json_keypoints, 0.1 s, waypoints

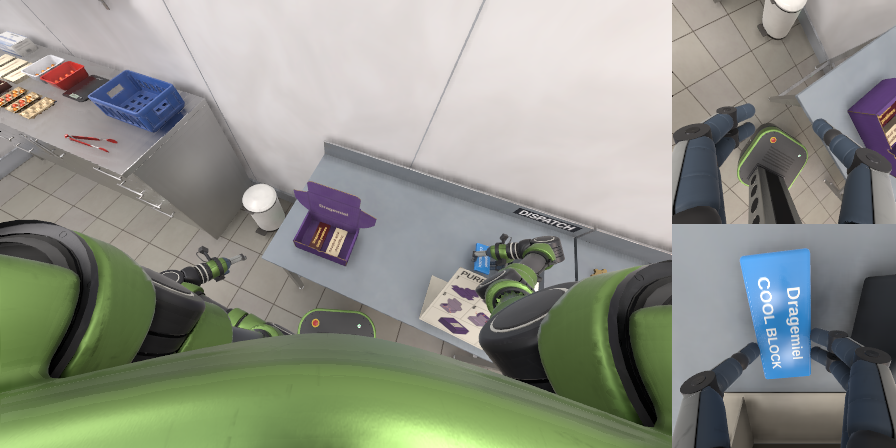R 405 -593 53, 0 0 -100, -29 -96 0, 54, tips 0 -35 145, 12 36 146, -12 36 146. L 306 399 147, 40 -4 -91, 50 -83 26, 63, tips 0 41 146, 12 -39 147, -12 -40 147. Base. Camera 95 2 962, 44 3 -90, 7 -100 0
{"right": {"points": [405.4, -592.7, 172.7, 416.0, -557.4, 52.7, 394.5, -627.8, 52.7], "thumb": [0.0, -34.8, 144.9], "index": [11.5, 35.8, 146.4], "middle": [-11.5, 36.0, 146.5]}, "left": {"points": [257.9, 403.6, 256.3, 327.3, 364.4, 157.4, 285.5, 433.4, 135.9], "thumb": [0.0, 41.0, 145.6], "index": [11.5, -39.4, 146.5], "middle": [-11.5, -39.8, 146.6]}, "base": [0.0, 0.0, 0.000]}

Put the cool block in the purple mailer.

{"right": {"points": [423.0, -579.5, 196.1, 431.9, -551.0, 76.1, 415.2, -608.5, 76.2], "thumb": [0.0, -27.3, 143.4], "index": [11.5, 28.0, 145.4], "middle": [-11.5, 28.5, 145.6]}, "left": {"points": [257.7, 404.0, 256.1, 327.3, 364.5, 157.3, 285.3, 433.8, 135.7], "thumb": [0.0, 41.2, 145.6], "index": [11.5, -39.8, 146.5], "middle": [-11.5, -39.7, 146.6]}, "base": [-0.1, -0.4, 0.000]}
